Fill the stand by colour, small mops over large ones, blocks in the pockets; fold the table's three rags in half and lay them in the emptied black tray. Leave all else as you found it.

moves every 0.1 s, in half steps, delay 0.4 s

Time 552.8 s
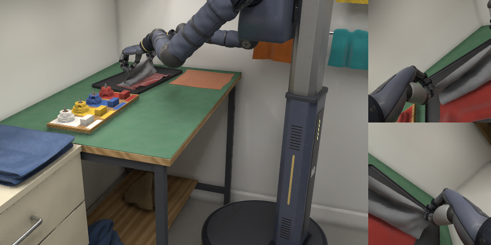C522 R457627769463592514415460533000t514537626i521550626m504550626r487547622l472549609e572596732 L439627716472595511588530464000t515457622i521444625m504445624r487447622l472446609e492589622

R521486492 L512470497
R522488490 L517470495501500502500
R524492491 L521472494501500502500
R526494490 L524478491e497502488
R528498490 L528484490
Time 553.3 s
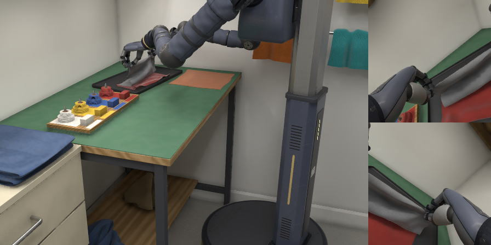C522 R460623768463592514415460533000t514537626i521550626m504550626r487547622l472549609e576598732 L441621716470595512588532464000t515457622i521444625m504445624r487447622l472446609e492590621

R526502490 L532490489
R526508490 L532502489
R524512491 L530510487
R523516492 L528516488
R521516492 L526522489
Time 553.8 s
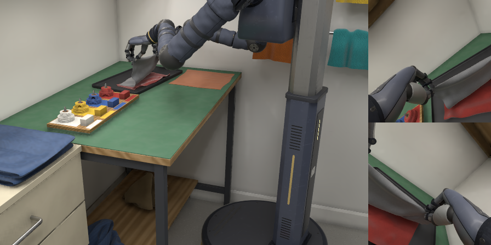C522 R466622765462592515415460533000t514537626i521550626m504550626r487547622l472549609e582600732 L446615714469594513587534464000t515457622i521444625m504445624r487447622l472446609e492590619

R521516492 L522524490
R519516493 L521526492
R515514494 L519522493
R513512494 L517520493
R512508497 L515516494
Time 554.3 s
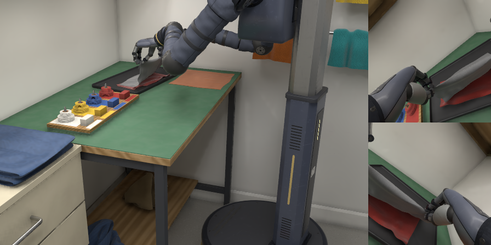C522 R473625763463592514415460533000t514537626i521550626m504550626r487547622l472549609e588603730 L454618711469594512587533464000t515457622i521444625m504445624r487447622l472446609e495594615

R510508497 L511514495e502502491
R508506498 L509510495
R506504498 L505508496
R504502499
hold
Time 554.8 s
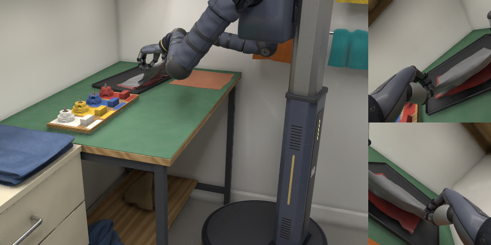C522 R477628761463592515415460533000t514537626i521550626m504550626r487547622l472549609e593604728 L459624709469594513587533464000t515457622i521444625m504445624r487447622l472446609e498597613

hold
hold
hold
hold
hold
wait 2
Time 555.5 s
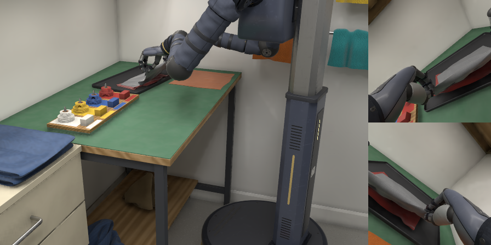C522 R478630761463592514415460533000t514537626i521550626m504550626r487547622l472549609e594604728 L461626708469594512587533464000t515457622i521444625m504445624r487447622l472446609e498597612

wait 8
R493498504501500502500 L493498504
R487496506501502504500 L484498509
R482494509501502504500 L477496513
R480492512503500503500 L475496513
R479492512504500505500 L471496514
R477494513502502508500 L469498515
R475494513502502508500 L469498517501500502500
R475496513502502506500 L469500515
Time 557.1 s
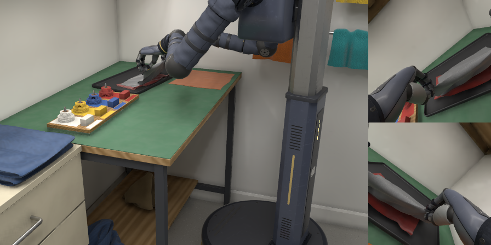C522 R475628763460590516416457533000t514537626i521550626m504550626r487547622l472549609e591604728 L456625711469594512587533464000t515457622i521444625m504445624r487447622l472446609e497596615

R475498515504502505500 L469504515501500502500
R475500513504502507500 L471506514503500503500
R472498512502502508500 L471506514
R475498513502502508500 L470508513501500504500e489486513
R475502513504502507500 L468510513
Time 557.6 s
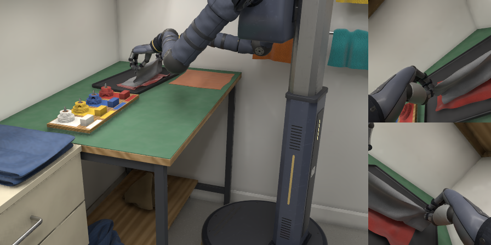C522 R468627767456588519419452533000t514537626i521550626m504550626r487547622l472549609e585603728 L448625715468594512587534464000t515457622i521444625m504445624r487447622l472446609e495593619

R474504511504500507500 L471512514501502504500
R474504511504500507500 L473516514
R478502510502500508500 L474516511503500503500
R482504509502500506500 L476514509
R483502507504500505500 L481514507501500502500
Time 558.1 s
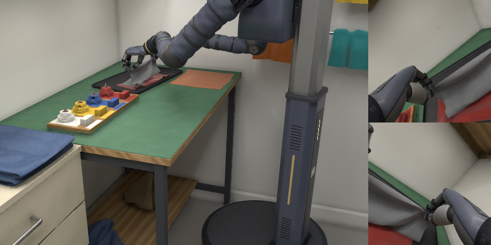C522 R461627770450584521423446533000t514537626i521550626m504550626r487547622l472549609e580602727 L440628719466593513586537465000t515457622i521444625m504445624r487447622l472446609e493590623

R485502506504500505500 L483512507501500502500
R487502506 L487510504501500502500
R491502505501500504500 L490506503501500502500
R494502502 L492504502
L496502501
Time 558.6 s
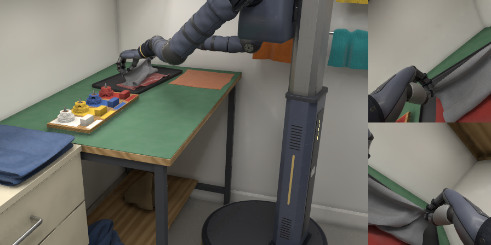C522 R455628773446581523426441531000t514537626i521550626m504550626r487547622l472549609e575600728 L434632722464592515585539465000t515457622i521444625m504445624r487447622l472446609e494588627

hold
R500500500
hold
hold
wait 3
R500498500
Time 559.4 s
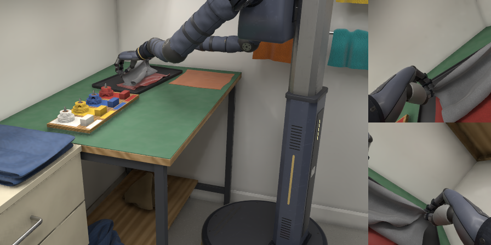C522 R453629774444579524427439531000t514537626i521550626m504550626r487547622l472549609e572599728 L431633723463592515585540465000t515457622i521444625m504445624r487447622l472446609e494587630

R500490500e500492500 L500492500e498490501
R500478500e500478500 L500478500e498476501
R502464499e501464502 L500462500e500464500
R502452499e502458501 L501450498e499458498
R502446499e502456501 L502446499e497456497
R500452500e500458500 L500452500e498458499
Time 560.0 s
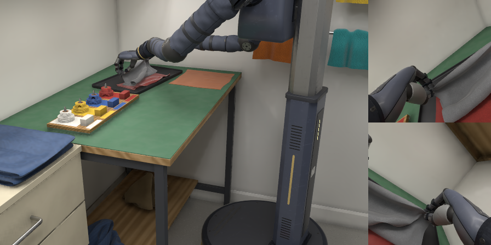C522 R453627774444579524427439531000t514537626i521550626m504550626r487547622l472549609e572598728 L431632723463592515585540465000t515457622i521444625m504445624r487447622l472446609e494586630

R500458500e500460500 L500460500e500460500
R500462500e500460500 L500462500e500460500
R500460500e500460500 L500460500e500460500
R500460500e500460500 L500460500e500460500
R500460500e500460500 L500460500e500460500
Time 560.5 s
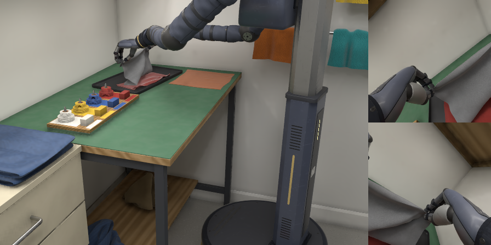C522 R453614774444579524427439531000t514537626i521550626m504550626r487547622l472549609e573587728 L431619723463592515585540465000t515457622i521444625m504445624r487447622l472446609e493575629

R500460500e500460500 L500460500e500460500
R500462500e500460500 L500462500e502460499
R500470500e499460498 L500470500e503460503
R500484500e499472498 L502486499e503474503
R500496500e500490500
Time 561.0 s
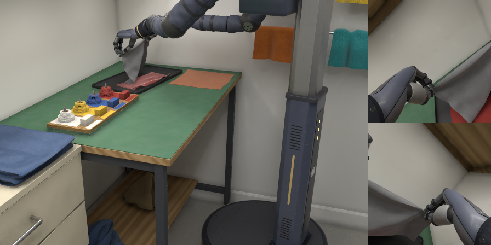C522 R453604774444579524427439531000t514537626i521550626m504550626r487547622l472549609e573577728 L431608723463592515585540465000t515457622i521444625m504445624r487447622l472446609e493564629

Re502502499
L498498501
hold
hold
hold
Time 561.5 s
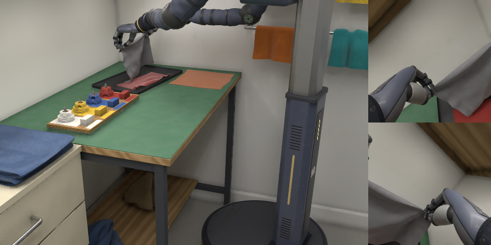C522 R453599774444579524427439531000t514537626i521550626m504550626r487547622l472549609e572569728 L432603723463592515585540465000t515457622i521444625m504445624r487447622l472446609e494556630

hold
hold
hold
hold
hold
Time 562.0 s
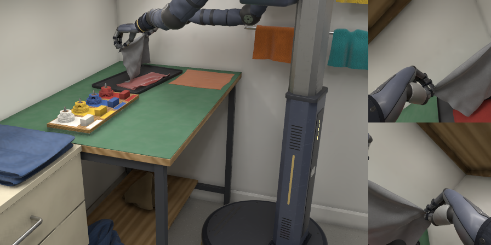C522 R453599774444579524427439531000t514537626i521550626m504550626r487547622l472549609e572569728 L431603723463592515585540465000t515457622i521444625m504445624r487447622l472446609e493556630

hold
hold
hold
hold
hold
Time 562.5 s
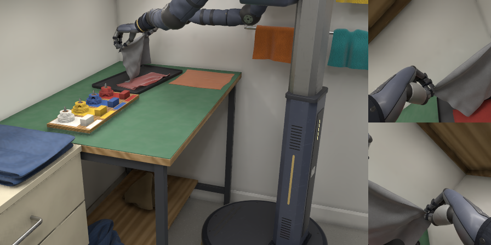C522 R453599774444579524427439531000t514537626i521550626m504550626r487547622l472549609e572569728 L431603723463592515585540465000t515457622i521444625m504445624r487447622l472446609e493556630

hold
hold
hold
R503498497499500498500 L503490497
R507498496499500496500 L509480495
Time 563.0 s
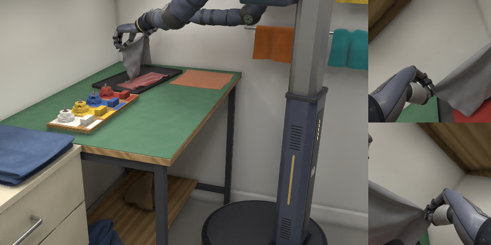C522 R453599774444579524427439531000t514537626i521550626m504550626r487547622l472549609e572569728 L431603723463592515585540465000t515457622i521444625m504445624r487447622l472446609e493556630

R511498495496500495500 L513474494500502500500
R514498492496498493500 L517470493
R520498488497498490500 L518466491500502500500
R524498483497498488500 L524462489500504500500
R527498478495496489500 L532464481499504498500
R530498473494496487500 L538470473498504494500
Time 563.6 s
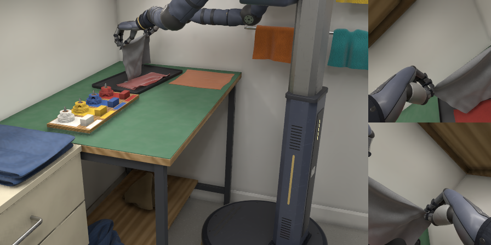C522 R454598773446581523426441532000t514537626i521550626m504550626r487547622l472549609e573569728 L433600722463592515584540464000t515457622i521444625m504445624r487447622l472446609e493557627

R534498466494496487500 L544478463495502491500e495510460
R540498458494494485500e536504509 L548484455495502491500e496510457
R545498454495492483500 L552492450495502489500e500514454
R549498451495494483500 L554494449492502488500
R550498449493494483500 L554494449493502490500
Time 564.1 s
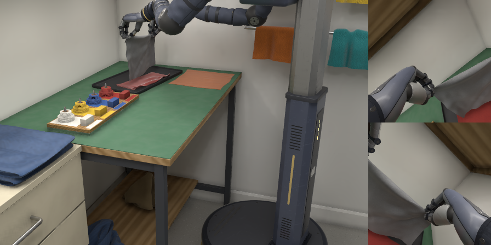C522 R462598767455588518418452532000t514537626i521550626m504550626r487547622l472549609e581571729 L442590717466593516584537461000t515457622i521444625m504445624r487447622l472446609e491560618

R548498449494494485500 L552494448495502489500
R547500447496494485500 L549496447494504487500
R544500444495496483500 L547496445494504487500
R542500442495496483500 L546498443495502489500e502506456
R542500442496498485500 L546498441493502490500
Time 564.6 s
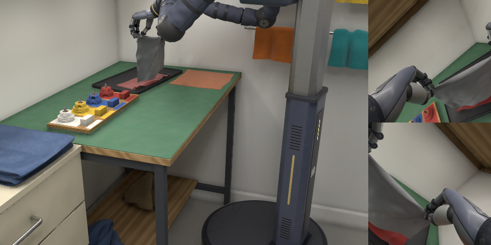C522 R474598755467594511411465530000t514537626i521550626m504550626r487547622l472549609e590573730 L455588704474596512586528458000t515457622i521444625m504445624r487447622l472446609e492564608

R543500444496498485500 L544500442492504488500
R539498445496496485500 L543500444494504487500
R536500450496498485500 L541500447495504489500
R533500453496498487500 L536498450493502491500
R532500458497498488500 L533500455493502491500
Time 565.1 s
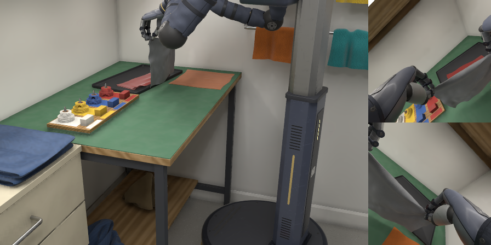C522 R487598739480598506406479528000t514537626i521550626m504550626r487547622l472549609e597575727 L468587689485599508587517455000t515457622i521444625m504446624r487447622l472446609e493566596

R529500463497498490500 L531500462495502491500
R524500468497498490500 L526500468496502493500e501496473
R519502472498498492500 L521500471496502495500
R516502477498498492500 L518500474496502495500
R515500481 L515498479496502495500
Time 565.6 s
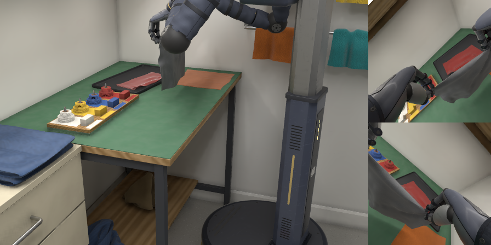C522 R498598725493600502404493526000t513537626i521550626m504550626r487547622l472549609e601577723 L480587673495600503587506451000t515457622i521444625m504446624r487447622l472446609e496568583

R511498487499500496500 L512498484
R507500490499500496500 L509500489499500498500
L505500495499500498500
hold
R500500500
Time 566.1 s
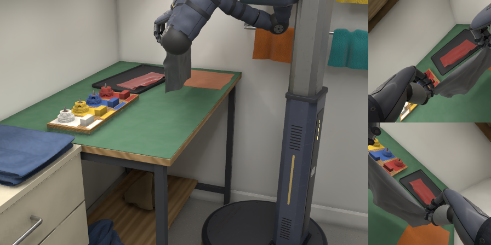C522 R502598718499600501403499525000t513537626i521550626m504550626r487547622l472549609e602578721 L485587667499600500586500450000t515457622i521444625m504446624r487447622l472446609e497567579

hold
hold
L500500500
hold
hold
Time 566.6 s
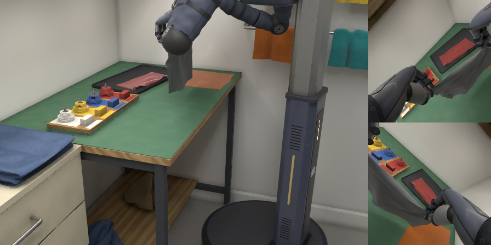C522 R503598717501600500403500525000t514537626i521550626m504550626r487547622l472549609e601578721 L486587665501600500586499450000t515457622i521444625m504446624r487447622l472446609e497567577

hold
hold
hold
hold
hold
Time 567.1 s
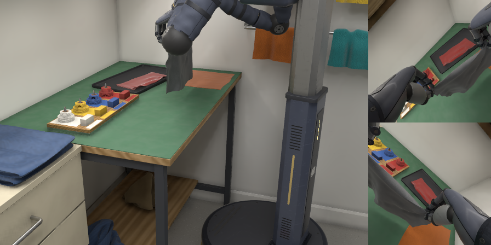C522 R503598717500600500403500525000t513537626i521550626m504550626r487547622l472549609e601578721 L486587665501600499586499449000t515457622i521444625m504446624r487447622l472446609e497567578

hold
hold
hold
hold
R507502496499500498500 L507502496
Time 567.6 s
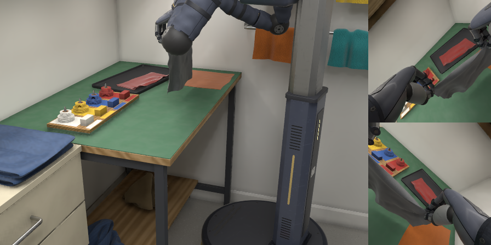C522 R503598717500600500403500525000t513537626i521550626m504550626r487547622l472549609e601578721 L486587665501600500586499449000t515457622i521444625m504446624r487447622l472446609e497567578

R514506492499500496500 L514504492499500498500
R520508488499500496500 L520504488497502497500
R523508485499498496500 L521506486496502495500
R525510485498498494500 L523508485496502495500
R526512482498500492500 L525508485496502495500
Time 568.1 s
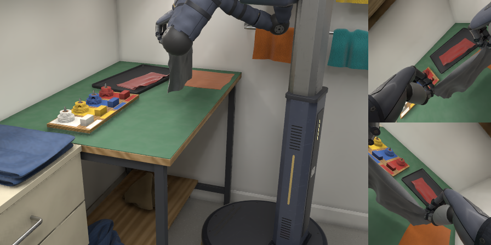C522 R504599716501600500403501525000t513537626i521550626m504550626r487547622l472549609e602578721 L487587665501600499586499450000t515457622i521444625m504446624r487447622l472446609e497567577

R530514481498500492500 L528508482496502493500
R532514481498498492500 L531508479496502493500
R534514480498498492500 L533510478496502493500
R533514478499500490500 L534512480495502491500
R534516480499500490500 L532512483495502491500
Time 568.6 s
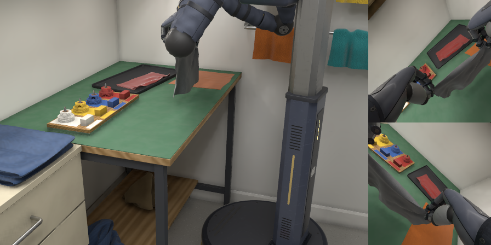C522 R512602711507600498403507524000t513537626i521550626m504550626r487547622l472549609e607578719 L494589660506600496585492448000t515457622i521444625m504446624r487447622l472446609e500568574

R531516483498498494500 L529512484496500493500e506500490
R527516486498498494500 L525512487497500497500
R524514489 L522510490497500497500
R523512492499500496500 L521510492497500497500
R519510493499500496500 L519510493497500497500
